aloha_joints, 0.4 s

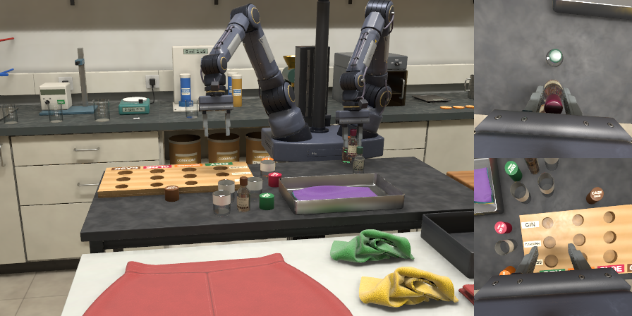R joints 29 9 -8 96 -7 51 -35, 404 -484 171, 25 0 -97, -1 -100 0, 59. L joints -58 31 -21 122 -19 35 54, 339 11 94, 17 0 -98, -1 -100 0, 38. Torso joints 535. Base. Camera 2007 -649 550, -95 14 -28, 14 99 -1
[-1.019, 0.550, -0.365, 2.125, -0.337, 0.608, 0.938, 0.35, 0.506, 0.166, -0.140, 1.679, -0.124, 0.892, -0.614, 0.54, 0.535, 0.000, 0.000, 0.000]

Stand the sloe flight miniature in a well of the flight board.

[-1.068, 0.559, -0.326, 1.994, -0.293, 0.752, 0.962, 0.32, 0.506, 0.166, -0.140, 1.679, -0.124, 0.891, -0.613, 0.54, 0.535, 0.000, 0.000, 0.000]
